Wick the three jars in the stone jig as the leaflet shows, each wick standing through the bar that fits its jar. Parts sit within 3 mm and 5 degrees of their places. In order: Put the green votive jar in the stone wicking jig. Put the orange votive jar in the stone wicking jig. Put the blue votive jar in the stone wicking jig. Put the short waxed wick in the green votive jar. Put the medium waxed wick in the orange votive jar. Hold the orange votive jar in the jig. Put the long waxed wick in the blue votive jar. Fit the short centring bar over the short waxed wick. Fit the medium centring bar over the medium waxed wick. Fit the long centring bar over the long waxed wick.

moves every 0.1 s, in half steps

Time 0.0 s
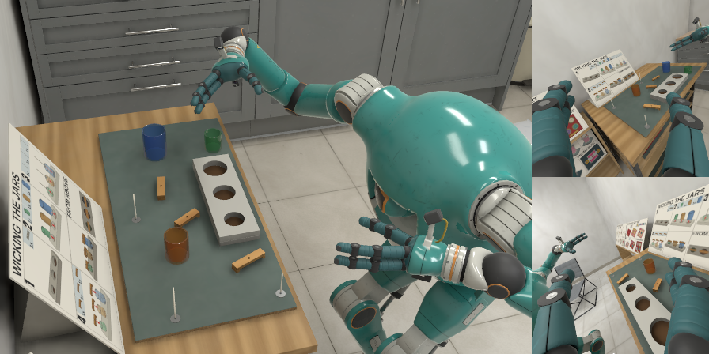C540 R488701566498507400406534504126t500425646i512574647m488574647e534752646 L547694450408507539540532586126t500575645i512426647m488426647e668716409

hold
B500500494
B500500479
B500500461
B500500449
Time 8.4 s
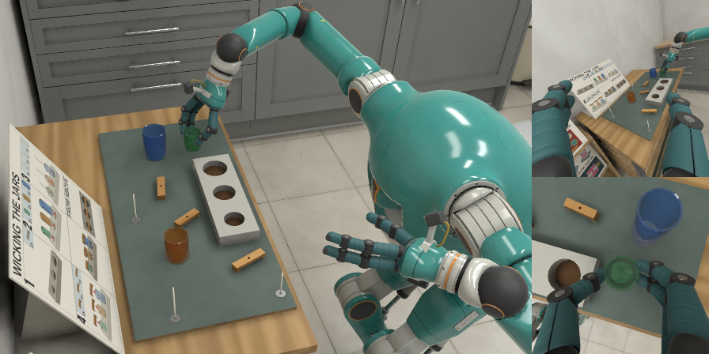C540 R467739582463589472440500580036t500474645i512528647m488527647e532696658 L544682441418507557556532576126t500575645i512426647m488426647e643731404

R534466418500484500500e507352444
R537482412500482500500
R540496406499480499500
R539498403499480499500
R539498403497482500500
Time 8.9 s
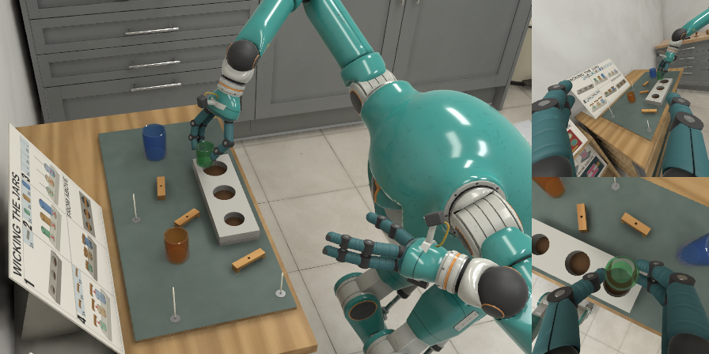C540 R478735558468589468428499569036t500474645i512528647m488527647e532664640 L544682441418507557556532576126t500575645i512426647m488426647e644731404

R541496405499482501500e480460430
R541496405500482500500e469482439
R540498406499480499500e462496444
R540498406499480499500e461504445
R537498409497482500500e462508444
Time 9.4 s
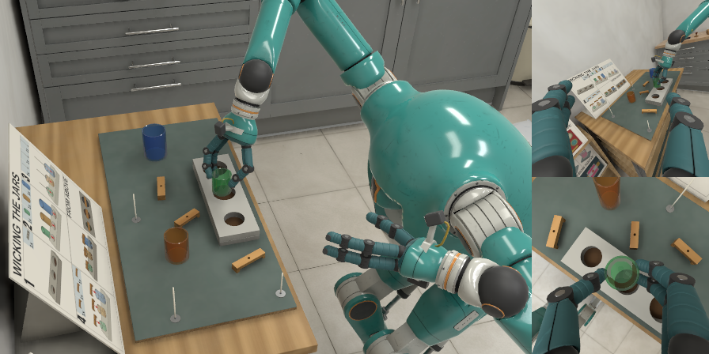C540 R489734532474589463417499556036t500474645i512528647m488527647e524658622 L544682441418507557556532576126t500575645i512426647m488426647e644731404

R529506426497486500500e464514454
R522514447497490500500e460530469
R513520471500492500500e467534486
R505518488e480524495
R500510497497498500500
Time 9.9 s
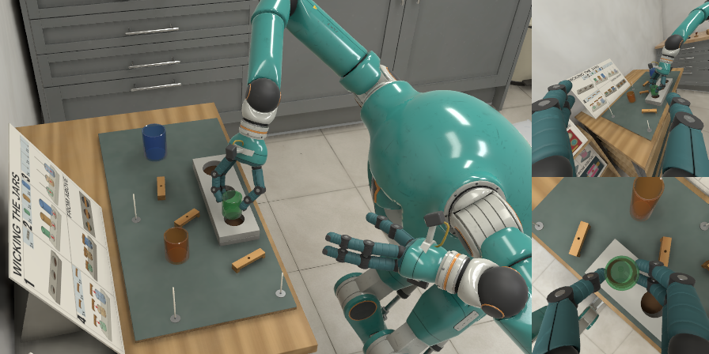C540 R494738520478589460412500548036t500474645i512528647m488527647e516664614 L544682441418507557556532576126t500575645i512426647m488426647e643731404

hold
hold
hold
hold
R501500499
R504504498
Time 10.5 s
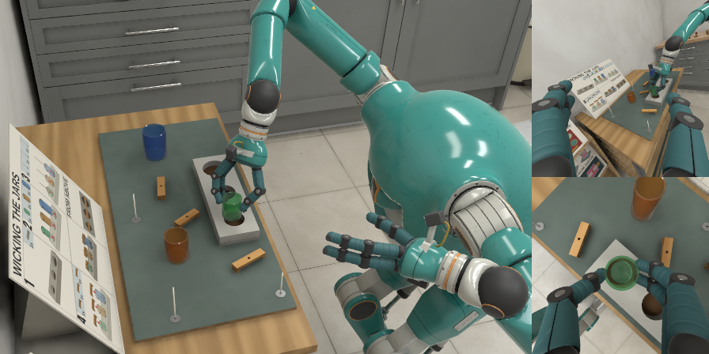C540 R494738520478588459412500548036t500474645i512528647m488527647e515664615 L544682441418507557556532576126t500575645i512426647m488426647e643731404

R506506500e496506499
R506506500e494508500
R504506498e496506499
R504506498e496506496
R504506498e496506499
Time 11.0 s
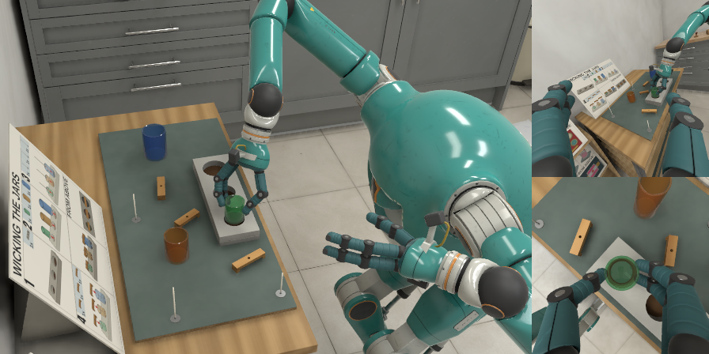C540 R496740519478589459412500548036t500474645i512528647m488527647e514665615 L544682441418507557556532576126t500575645i512426647m488426647e644731404

R501508499e496506499
R500510500e496506499
R500510500e496506499
R500510500e496506499
R500510500e494508497
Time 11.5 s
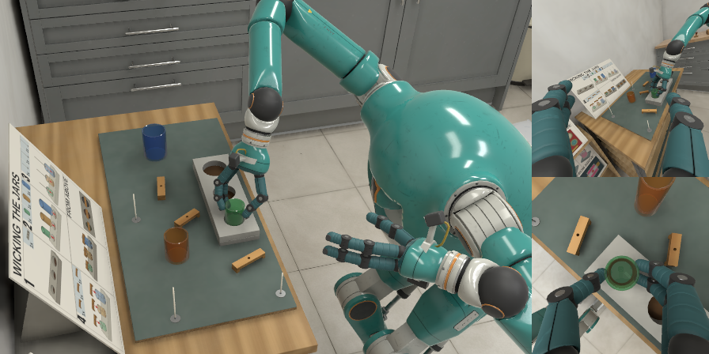C540 R496743519478589459412500548036t500474645i512528647m488527647e513667614 L544682441418507557556532576126t500575645i512426647m488426647e643731404

R500510500e494508500
R501510501501500501500e494508500
R501508501
hold
hold
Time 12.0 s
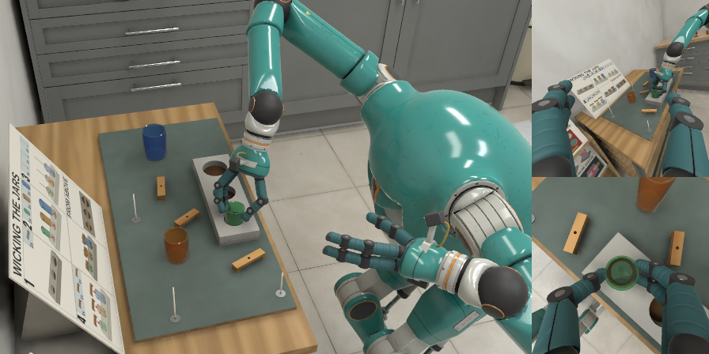C540 R496745519477589460412499548036t500474645i512528647m488527647e512669614 L544682441418507557556532576126t500575645i512426647m488426647e644731404

hold
R500502500t500505499i500495499m500495499
R500504500t500499500i500499500m500499500
Rt500498500i500502500m500502500
Rt500498500i500503500m500503500
Rt500497500i500504500m500504500
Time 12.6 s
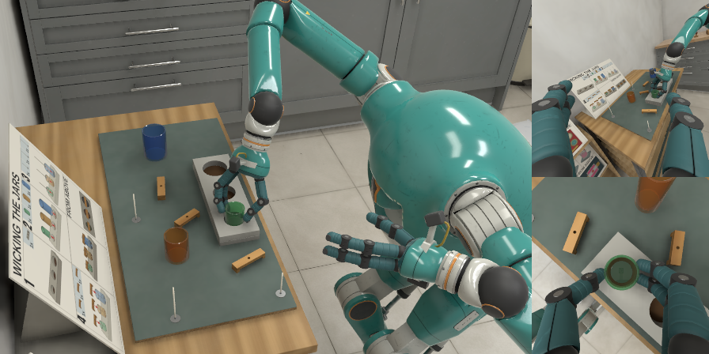C540 R496745519477589460412499548041t500471645i512530647m488529646e512669614 L544682441418507557556532576126t500575645i512426647m488426647e644731404

R500498500t500495500i500505500m500505500
R500480500t500495500i500503500m500506500
R499458501m500504500
R495442506m500501500
R488438513e512496525
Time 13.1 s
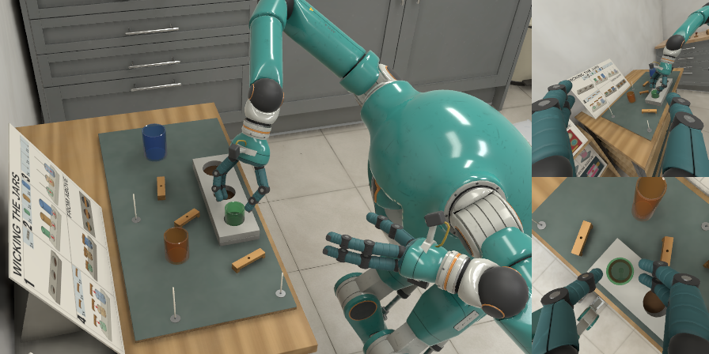C540 R495736520477589460412499548050t500466645i512533647m488534646e514667616 L544682441418507557556532576126t500575645i512426647m488426647e644731404

R482454519
R481476521
R488490513
hold
hold
hold
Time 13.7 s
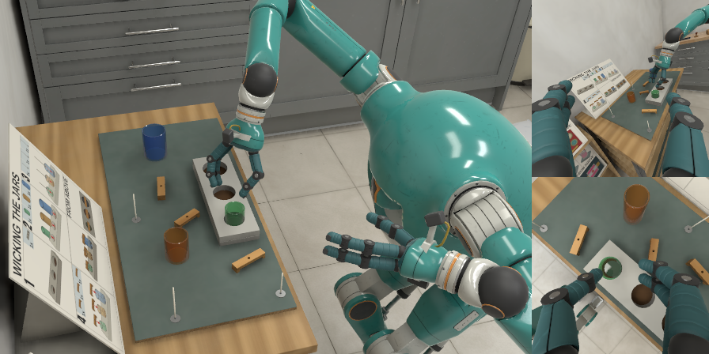C540 R492731523477589459412499548050t500466645i512533647m488533646e515667621 L544682441418507557556532576126t500575645i512426647m488426647e643731404

R499500501
R496496504500502500500
R486492512500504503500
R478486521503508506500
R472480534503512508500
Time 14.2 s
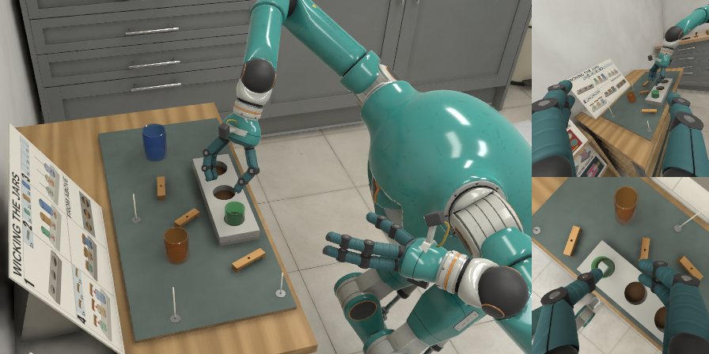C540 R489728527473588462414496551050t500466645i512533647m488533646e516667622 L544682441418507557556532576126t500575645i512426647m488426647e643731404

R465474544502514510500e521492527
R459468554503516511500e526490531
R453462563503520511500e526494534
R454460571502522513500e529498540
R454458580502526513500e530502544
